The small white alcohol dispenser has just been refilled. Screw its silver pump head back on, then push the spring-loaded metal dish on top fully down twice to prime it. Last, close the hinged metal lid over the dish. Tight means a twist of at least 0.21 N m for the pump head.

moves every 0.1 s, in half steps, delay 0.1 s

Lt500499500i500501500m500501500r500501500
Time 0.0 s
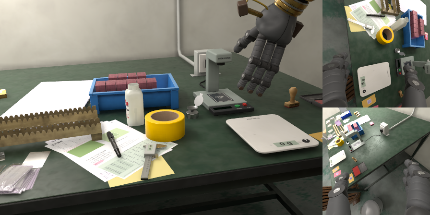C520 R696510577425565510527517595126t500425645i523574647m500574647r477574647e737484487 L544542438457584534499462592126t500576645i523426647m500426647r477426647e550473337

L492508507500496500500t500491500i500509500m500509500r500509500
L479524517501492498500t500488500i500512500m500512500r500512500
L464542534500486496500t500489500i500511500m500511500r500511500
L450556552501480494500t500491500i500511500m500511500r500511500
L444560564502476492500t500493500i500511500m500511500r500511500
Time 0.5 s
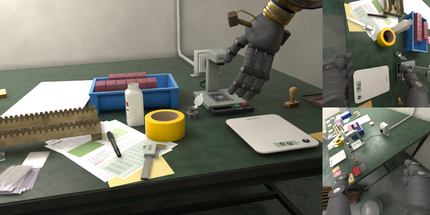C520 R696510577425565510527517595126t500425645i523574647m500574647r477574647e737484487 L538549443457585531491462592108t500564645i523438647m500438647r477438647e551479341

L447558572503474488500t500494500i500511500m500511500r500511500
L453554577504476486500t500494500i500511500m500511500r500511500
L458548582505476485500t500493500i500511500m500511500r500511500
R501498498 L463540589507476481500t500492499i500511500m500511500r500511500
L469534596507478479500t500491499i500511500m500511500r500511500
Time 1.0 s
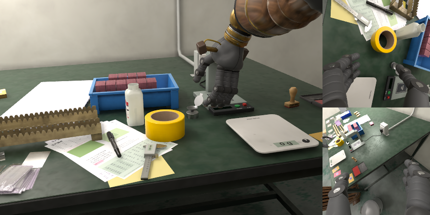C520 R696510577425565510527517595126t500425645i523574647m500574647r477574647e737484487 L525564464461589524465462585083t500555646i523455647m500455647r477455647e553497363

L476526599507478479500t500490500i500505500m500505500r500505500
L483518602506480478500t500490500i500505500m500505500r500505500
L490510601508484477500t500490500
L498502598508486477500t500499500i500501500m500501500r500501500
L501498580507488481500t500493499i500506499m500506499r500506499
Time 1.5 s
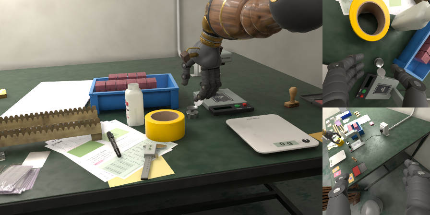C520 R696510577425565510527517595126t500425645i523574647m500574647r477574647e737484486 L520570492476594524442466574061t500543645i523464647m500464647r477464647e554507392

L502496554506492487500t500496500i500501500m500501500r500501500
L501496527503496493500t500495500
L500496509t500493499i500502500m500502500r500502500
Lt500498500i500499500m500499500r500499500
hold
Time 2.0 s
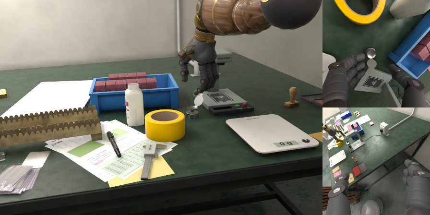C520 R696510577425565510527517595126t500425645i523574647m500574647r477574647e737484486 L521570503483595526435470570053t500537645i523466647m500466647r477466647e554507406

Li500498500m500498500r500498500
R500504500 L500504500
R500516500e500516500 L500516500e502518501
R500526500e500530500 L501526498e500530500
R500524500e500528500 L501524498e501530498
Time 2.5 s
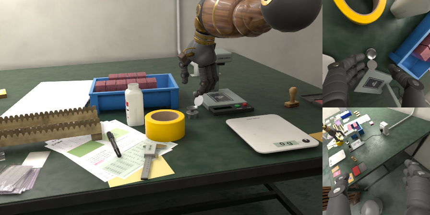C520 R696512577425565510527518595126t500425645i523574647m500574647r477574647e737485486 L521572503483595526435470570055t500537645i523465647m500465647r477465647e554508406

R500510500 L500510500e500514500
L500502500
hold
hold
hold
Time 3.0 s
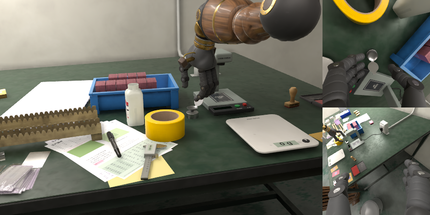C520 R696514577425565510527517595126t500425645i523574647m500574647r477574647e737489487 L521575503483595526435469570055t500537645i523465647m500465647r477465647e554512405

L495518506488500492500
L490538513476502485500
L491550514471502482500
L496556509470502479500
L498552504476502485500
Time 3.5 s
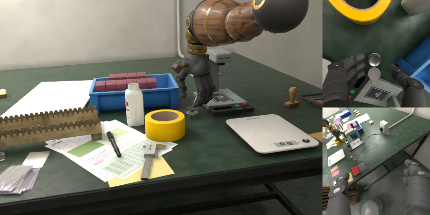C520 R695515577425565510527517595126t500425645i523574647m500574647r477574647e737489486 L520584505494599509434489574055t500537645i523465647m500465647r477465647e554510418

L502544501486502491500
L502534496
L499522497
L501512498
hold
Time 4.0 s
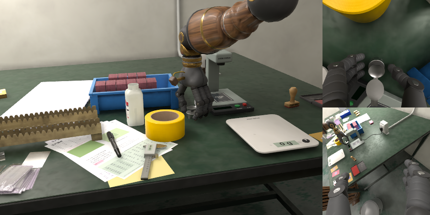C520 R696515577425565510527517595126t500425645i523574647m500574647r477574647e737489486 L520594504500600500435500576055t500537645i523465647m500465647r477465647e554506432

hold
hold
hold
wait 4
Lt500499500i500501500m500501500r500501500
L498500499500502500500t500495500i500505500m500505500r500505500
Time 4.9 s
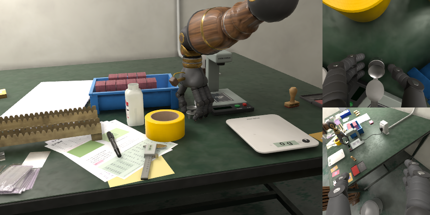C520 R696515577425565510527517595126t500425645i523574647m500574647r477574647e737489487 L520594505500600500435500576055t500537645i523465647m500465647r477465647e555506432

L497500501500504500500
Lt500495500i500505500m500505500r500505500
Lt500495500i500505500m500505500r500505500
Lt500495500i500505500m500505500r500505500
Lt500495500i500505500m500505500r500505500
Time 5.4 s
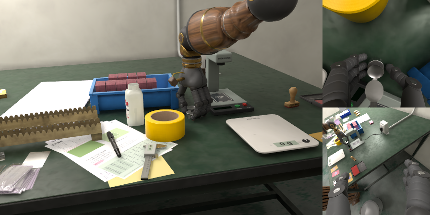C520 R696515577425565510527517595126t500425645i523574647m500574647r477574647e737489487 L519594505500600500436500577043t500531645i523471647m500471647r477471647e554506432

Lt500495500i500505500m500505500r500505500
Lt500495500i500505500m500505500r500505500
Lt500499500i500505500m500501500r500505500
Li500505500r500505500
Li500505500r500505500
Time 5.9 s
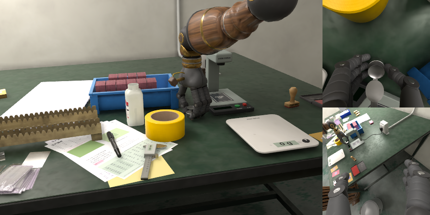C520 R696515577425565510527517595126t500425645i523574647m500574647r477574647e737489487 L519594505500600500436500577036t500528645i523478647m500474647r477478647e554506432

Li500505500r500505500
Li500505500r500505500
Li500505500r500505500
Li500505500r500505500
Li500505500r500505500
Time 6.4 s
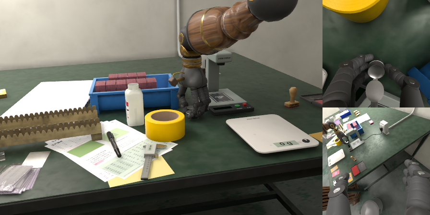C520 R696515577425565510527517595126t500425645i523574647m500574647r477574647e737489487 L519594505500600500436500577037t500528645i523485647m500474647r477485647e554506432

Li500505500r500506500
Li500505500r500500499
Li500506500
Lt500493498i500503499m500503499r500505498
Lt500482494i500507496m500509497r500512496
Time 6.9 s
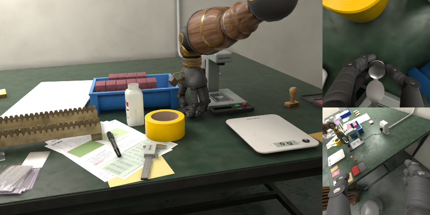C520 R696515577425565510527517595126t500425645i523574647m500574647r477574647e737489487 L519594505500600500436500577037t500529645i523490647m500474647r477487647e554506432

Lt500476491i500509494m500512496r500515495
Lt500478492i500509496m500512497
Li500506498
hold
Lm500513497
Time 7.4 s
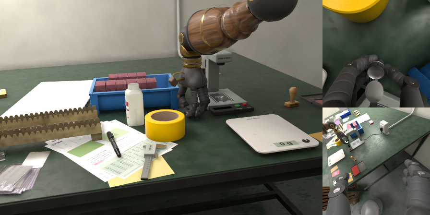C520 R696515577425565510527517595126t500425645i523574647m500574647r477574647e737489487 L519594505500600500436500577033t500525644i523493645m500475646r477488647e554506432

L500496500
L500484500
L501470498500498500500t500478492i500507497m500514496r500515494
L499450497502488501500
L496438498504474502500t500477491m500515495
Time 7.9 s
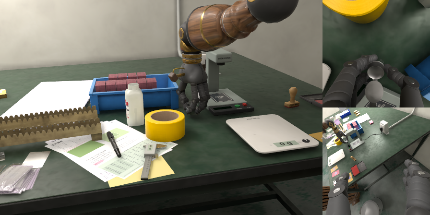C520 R696515577425565510527518595126t500425645i523574647m500574647r477574647e737489487 L520589505500600500434500576032t500525644i523493646m500475647r477488647e554507430

L492444498507450503500t500476490i500508496m500516495r500516493
L491458496511426505500t500473488i500510495m500517494r500518492
L486464496513416506500t500472488m500518494
L480466495514416504500
L478470494515416500500i500509496
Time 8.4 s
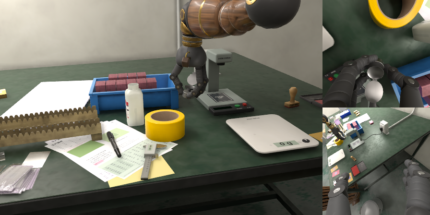C520 R696515577425565510527517595126t500425645i523574647m500574647r477574647e737489487 L517576504493599507404491526032t500525644i523494645m500475647r477489647e551508421

L477472494516414499500
L475474493516414499500
L474474494517416497500
L472474494518416495500
L472474494519416493500
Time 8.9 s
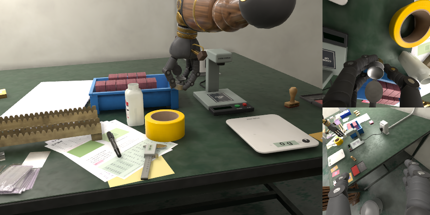C520 R696515577425565510527517595126t500425645i523574647m500574647r477574647e737489487 L510569503486598514415495447032t500525644i523494645m500475647r477489647e547507414

L472474494519416491500
L472474494519416491500
L472476494518416489500
L472474494519416487500
L470474493519416487500
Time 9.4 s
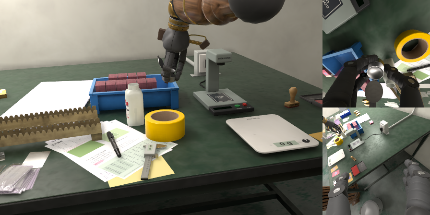C520 R696515577425565510527517595126t500425645i523574647m500574647r477574647e737489487 L502562501481597518479514403032t500525644i523494645m500475647r477489647e540504410

L469476490517416486500i500508497r500519492
L470480488518418484500
L471480487517418483500
L470482484517416483500
L469486481514416484500
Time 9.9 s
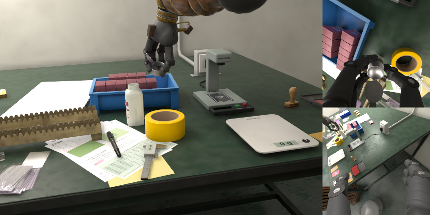C520 R696515577425565510527517595126t500425645i523574647m500574647r477574647e737489487 L494556499481596519555527421032t500525644i523494645m500475647r477489647e534499407

L471490478514416484500
L471492478515416483500
L472494474513416482500m500519493r500518491
L471496473512416484500
L472498474511420485500
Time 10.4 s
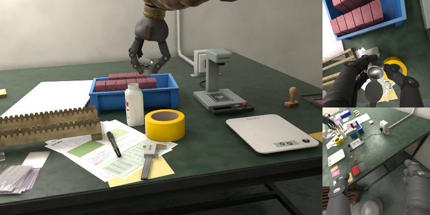C520 R696515577425565510527517595126t500425645i523574647m500574647r477574647e737489487 L486554493482597516596521481032t500525644i523494645m500475647r477489647e527494404

L476498476509426486500
L482496483507442490500
L490498489505464494500
L494498493502482496500
hold
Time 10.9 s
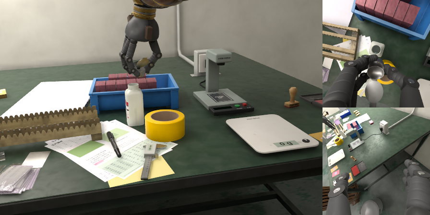C520 R696515577425565510527517595126t500425645i523574647m500574647r477574647e737489487 L480554487484598513591509541032t500525644i523494645m500476646r477489647e524490401

hold
L502500501
hold
hold
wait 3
L492504512499500502500t500473489i500507497r500518491
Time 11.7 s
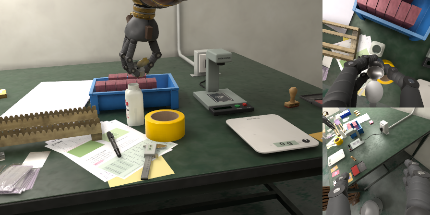C520 R696515577425565510527517595126t500425645i523574647m500574647r477574647e737489487 L480553487484598513590509542032t500525644i523494645m500476646r477489647e524490401

L484512526497500505500
L482522534497498507500
L483528532497498507500
L491528520497500505500
L497524507
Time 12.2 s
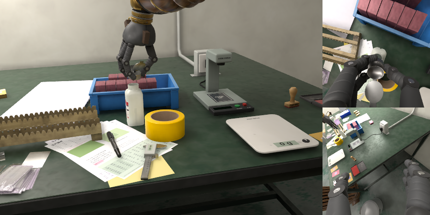C520 R696515577425565510527517595126t500425645i523574647m500574647r477574647e737489486 L477558494480597511590514542032t500525644i523494645m500476646r477489646e528494412

L501518498
L499510497
L498506499
L498502504
L497500505
